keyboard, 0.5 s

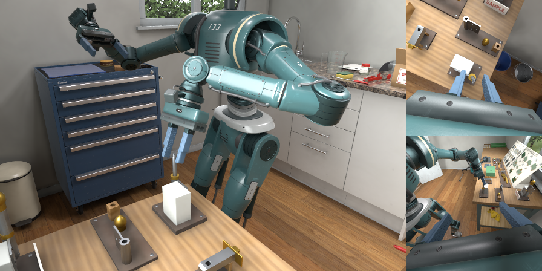R -303 133 1008, 62 47 -63, -64 -16 -75, 110. L -71 325 656, -28 91 -32, -75 0 66, 38. Base. Camera 479, 0 38 92, 100 0 0

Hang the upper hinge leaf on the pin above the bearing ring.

L> a40 f18 s83 e7 j1 z47
